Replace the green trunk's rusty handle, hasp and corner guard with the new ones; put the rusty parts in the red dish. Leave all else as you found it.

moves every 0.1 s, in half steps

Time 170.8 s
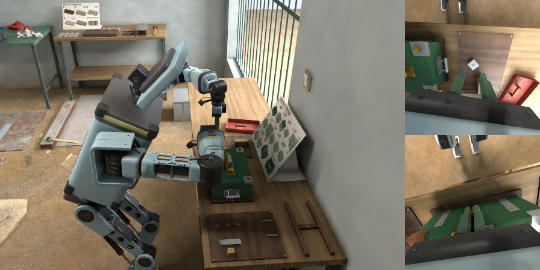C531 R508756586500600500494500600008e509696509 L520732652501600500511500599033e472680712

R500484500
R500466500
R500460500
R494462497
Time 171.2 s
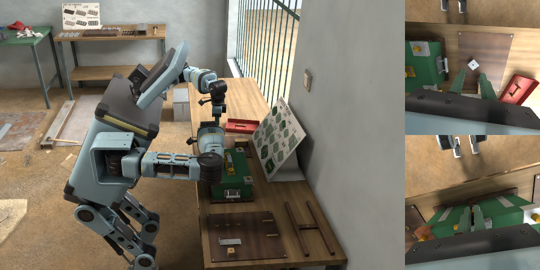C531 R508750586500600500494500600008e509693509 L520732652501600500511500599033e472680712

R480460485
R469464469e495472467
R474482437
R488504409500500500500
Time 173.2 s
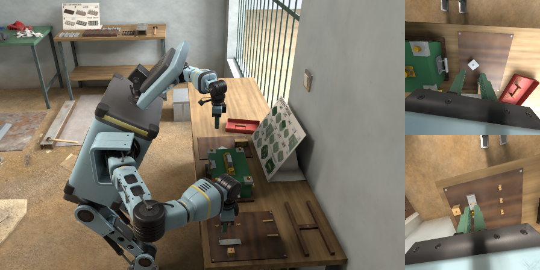C531 R524752490498600503493497600008e462692444 L520732652501600500511500599033e472680713

R528510424494500497500
R519506444496500497500
R511502469
hold
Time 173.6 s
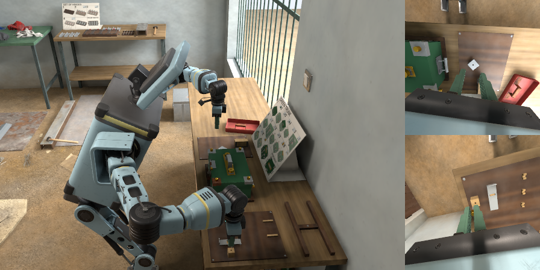C531 R528754477500600500493499600008e459693443 L520732652501600500511500599033e472680713

hold
hold
hold
hold
hold
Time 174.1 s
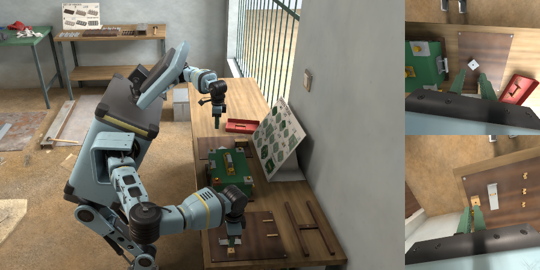C531 R529753477500600500493500600008e459693443 L520732652500600500511500599033e472680712

R499510508
R498520514500502500500
R496522512
R499516506
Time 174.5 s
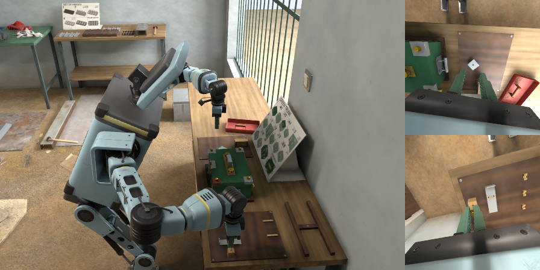C531 R528757479500600500494500600008e460694443 L520732652500600500511500599033e472680712

R500510502
hold
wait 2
R500502500
R500504498
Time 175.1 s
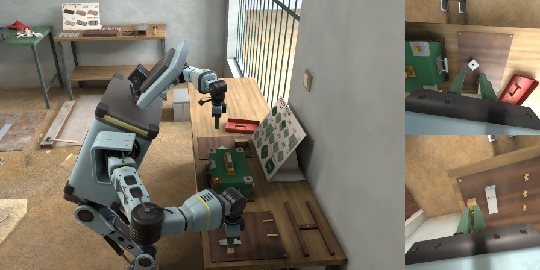C531 R528758480500600500494500600008e460694443 L520732652501600500511500599033e472680712

R500508498
R498510498
R498510500
R500510500
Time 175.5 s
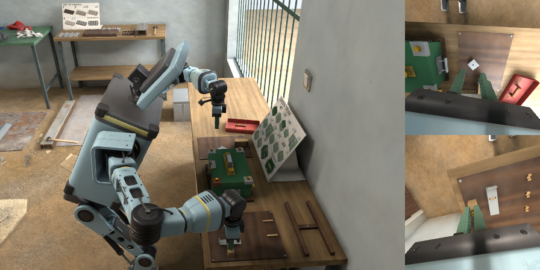C531 R528760479500600500494500600008e460695443 L520732652500600500511500599033e472680712

R500512500
R500512500
R500510500
R500510500
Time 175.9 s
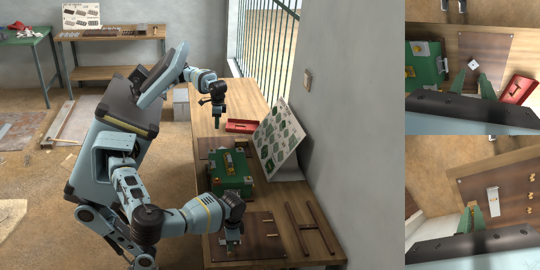C531 R528763479500600500494500600008e460696443 L520732652501600500511500599033e472680713

R500512500
R500512500
R500508500
R500500500
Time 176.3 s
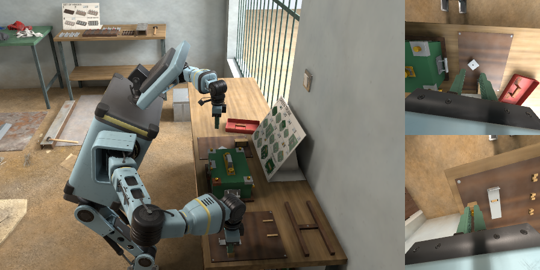C531 R528764479500600500494500600008e461696443 L520732652501600500511500599033e472680712

hold
hold
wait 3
R500500500500500500516 L496502475500484500493
L490504450502466502500
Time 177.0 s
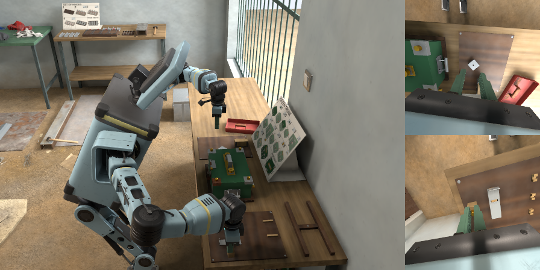C531 R528764479500600500494500600013e461696443 L520732650501600500506500600025e473680712

L484506424502450502500
L482506408502440502500
L484506400504436503500e563482437
R500496500 L485508400504434501500e562480431
